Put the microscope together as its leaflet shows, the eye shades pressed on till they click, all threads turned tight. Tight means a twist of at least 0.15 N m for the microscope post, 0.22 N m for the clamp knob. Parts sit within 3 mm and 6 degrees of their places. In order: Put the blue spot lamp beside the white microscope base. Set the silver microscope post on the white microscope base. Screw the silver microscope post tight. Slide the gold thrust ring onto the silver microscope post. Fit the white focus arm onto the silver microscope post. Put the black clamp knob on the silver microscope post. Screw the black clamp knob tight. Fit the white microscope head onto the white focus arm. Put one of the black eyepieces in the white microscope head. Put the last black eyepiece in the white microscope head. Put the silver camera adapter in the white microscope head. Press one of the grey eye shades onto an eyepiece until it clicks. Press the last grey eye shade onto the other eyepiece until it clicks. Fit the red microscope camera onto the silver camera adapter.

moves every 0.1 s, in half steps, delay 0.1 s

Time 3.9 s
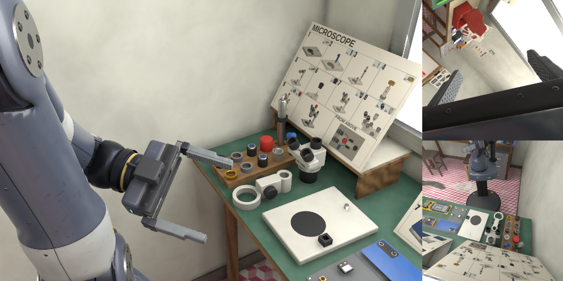C535 R495596351593517468536459584110e450522316

hold
R502502499501500502500
R501510497502504506500
R498524494506510515500
R494542496510516526500
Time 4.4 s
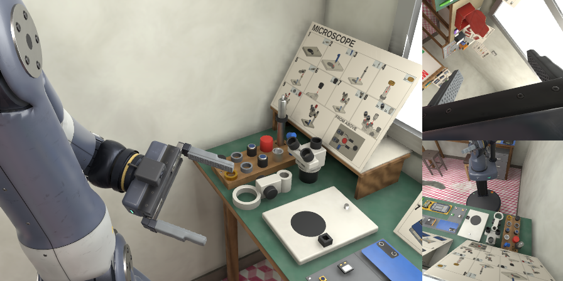C535 R495598350592520466539459582110e449522316

R488554498516520535500
R482566503523526542500
R474572515532530547500
R470572532541532548500
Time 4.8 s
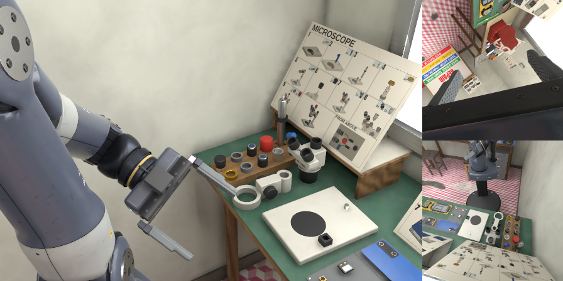C535 R491611351575549457564462567110e447522317

R469566551552536548500
R473554571559538545500
R485536590565538539500
R498518607571542532500
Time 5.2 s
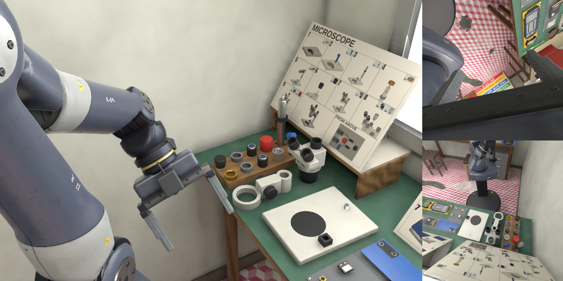C535 R485624364541586469590469532110e444521318

R508500611573546527500
R521482610572548523500
R533468599565546517500
R545460585556544512500
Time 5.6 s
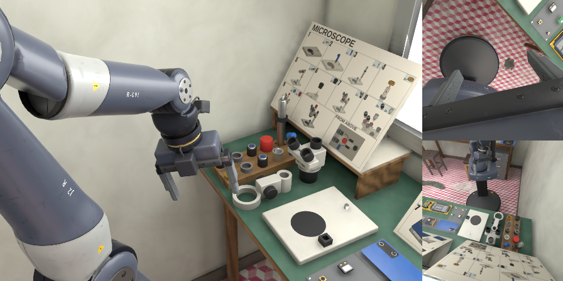C535 R488622388519598508597483485110e441521320

R549458569549538508500
R545462549538530504500
R535472529527522502500
R521484515515512500500
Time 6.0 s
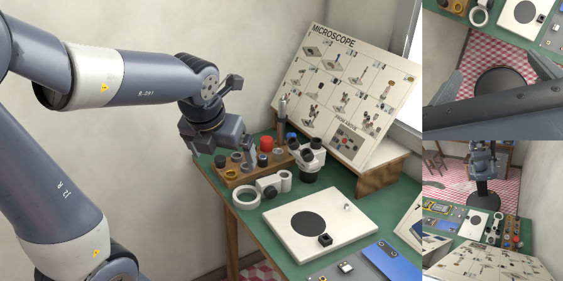C535 R499614401520592535590498456110e440521322

R509494505506504500500
hold
hold
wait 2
B502503497
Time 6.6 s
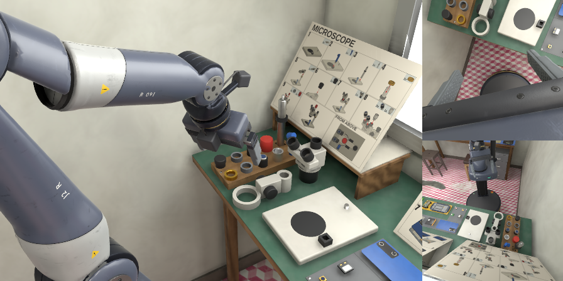C535 R500613402521590539588500453110e439521322

B507511490
B513522480
B519533471
B525541462
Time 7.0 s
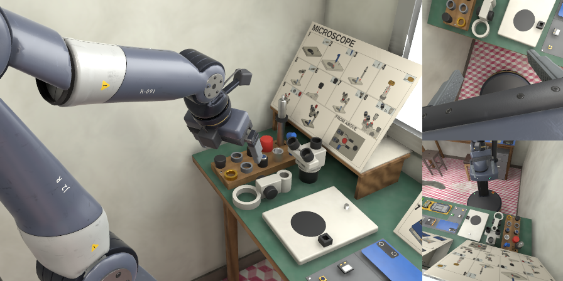C535 R502613407522590538586500449110e437521332

B530547456
B533551452
B533553451
B533553451
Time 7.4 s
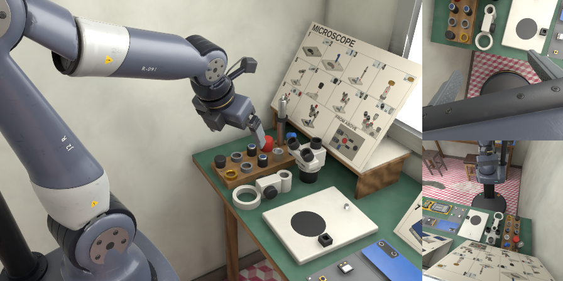C535 R506613419526590535580500440110e433521350

B531550454
B528544459
B523537466
B517528474
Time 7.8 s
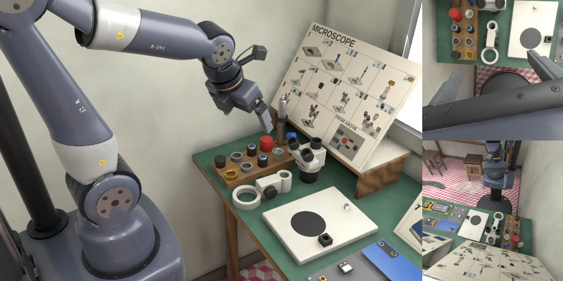C535 R513613434531590531571500429110e431521375

B510517484
hold
hold
hold
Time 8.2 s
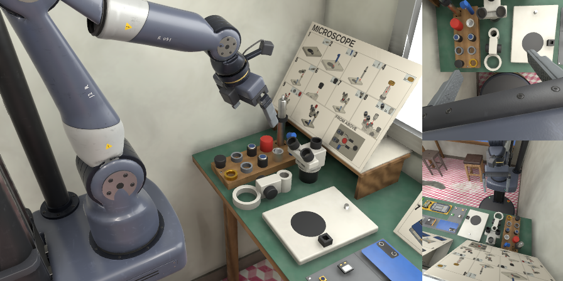C535 R517613439533590529567500425110e432521385

hold
hold
hold
hold
R500504500
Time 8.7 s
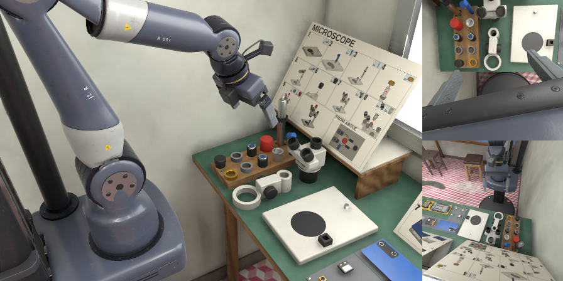C535 R516613439533590529567500426110e432521384

R500516500e500516500
R501532497e500534500
R501546497e501542502
R500550500e505542502
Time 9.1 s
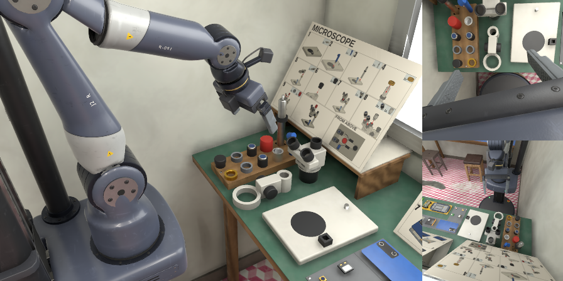C535 R516618439533590529567500426110e432524385

R500548500e503542501
R500542500e500542500
R502540499e500542500
R502540499e500542500
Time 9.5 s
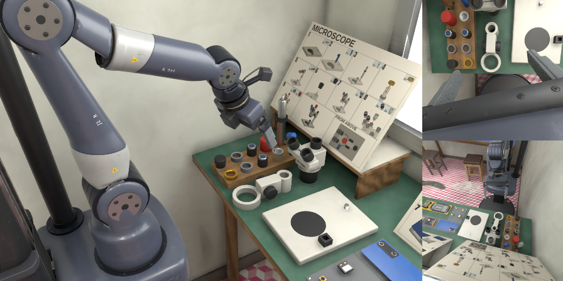C535 R516628439533590529567500426110e433534385

R499540498e497542499
R499534498e495542498
R500520500e492536497
hold
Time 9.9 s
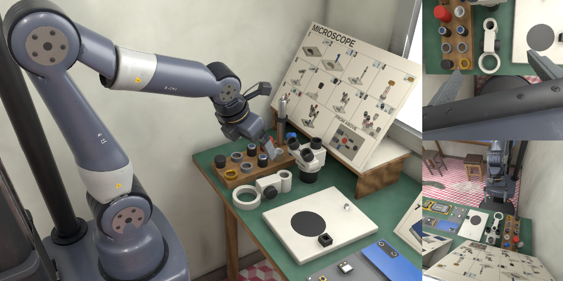C535 R516636439533590529567500426110e432543385

hold
hold
hold
hold
R508506510500500500460
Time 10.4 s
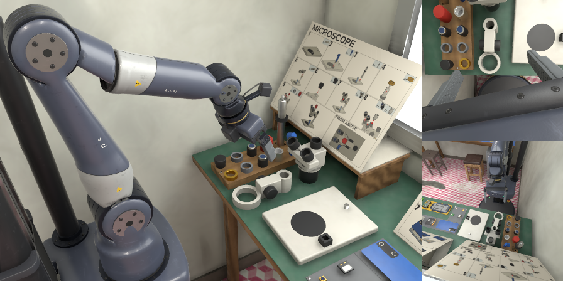C535 R516636439533590529567500426110e432545384

R518508523500498500460
R525508540500492500460
R527504552498486501460
R529504557498478501460
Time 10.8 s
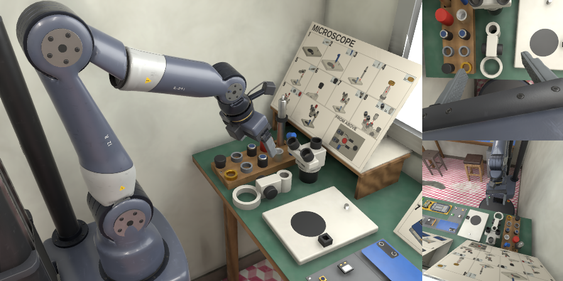C535 R520638444532590530569500427088e437544387

R532504558498470501460
R532504552498466501460
R532506547498466501500
R532510541498466501500
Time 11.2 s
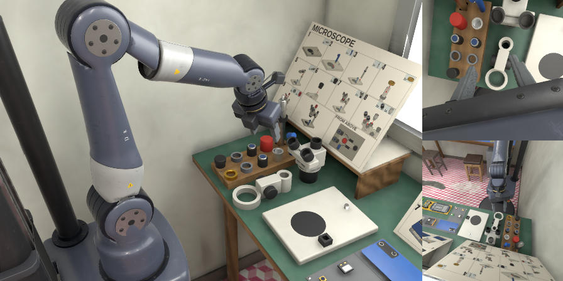C535 R526639456524591534582499443052e450545395

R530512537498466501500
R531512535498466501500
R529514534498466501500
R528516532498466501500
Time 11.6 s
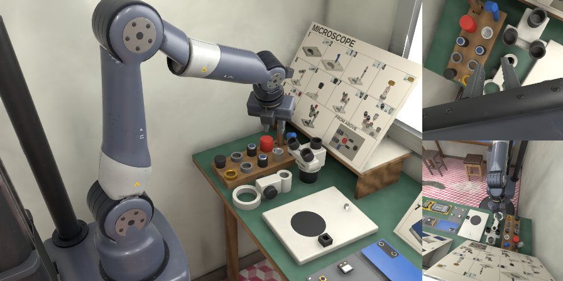C535 R533642465515592537594499466030e462547403

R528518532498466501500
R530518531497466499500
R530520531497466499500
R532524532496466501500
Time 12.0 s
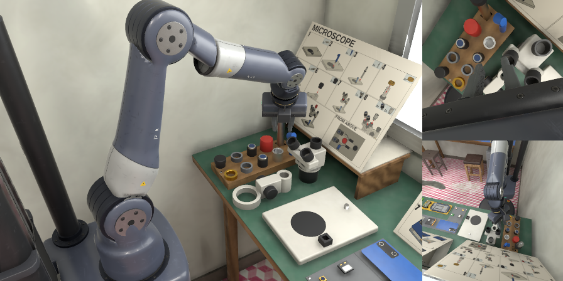C535 R540646472505593537600498492030e473552410

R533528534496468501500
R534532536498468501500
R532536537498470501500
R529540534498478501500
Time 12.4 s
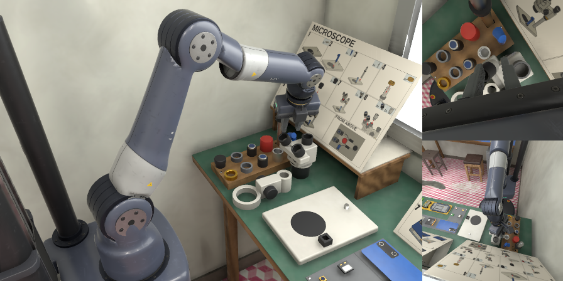C535 R547652480494594535598499517030e486560418

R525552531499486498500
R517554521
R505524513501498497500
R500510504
